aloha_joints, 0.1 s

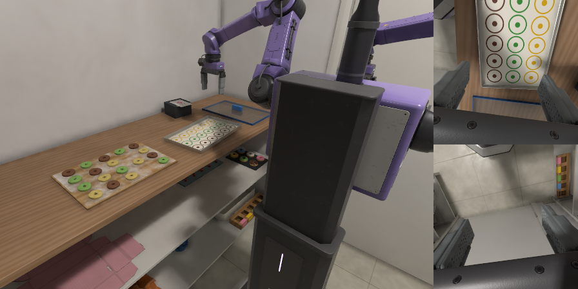R joints 144 8 69 100 116 90 -132, 354 57 267, 0 0 -100, 0 100 0, 94. L joints 150 1 -84 114 54 -76 -77, 184 596 228, 0 0 -100, 0 100 0, 94. Torso joints 691. Base. Camera -655 -177 534, 66 59 -46, 67 -74 2
[2.624, 0.023, -1.469, 1.998, 0.948, -1.335, -1.345, 1.00, 2.514, 0.132, 1.203, 1.744, 2.027, 1.573, -2.304, 1.00, 0.691, 0.000, 0.000, 0.000]

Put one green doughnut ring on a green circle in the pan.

[2.622, 0.020, -1.466, 1.998, 0.949, -1.335, -1.341, 1.00, 2.511, 0.133, 1.201, 1.742, 2.026, 1.573, -2.307, 1.00, 0.691, -0.052, -0.001, 0.057]
